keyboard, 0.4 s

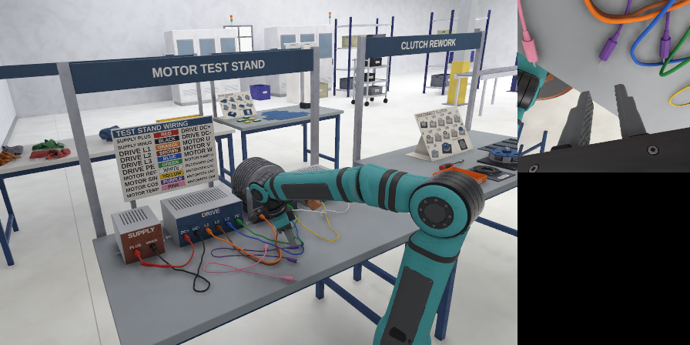R 83 635 1076, 38 92 5, -8 -2 100, 26. Base. Camera 735, -2 33 94, 100 5 0

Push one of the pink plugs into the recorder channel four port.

> a28 f19 s57 e14 j1
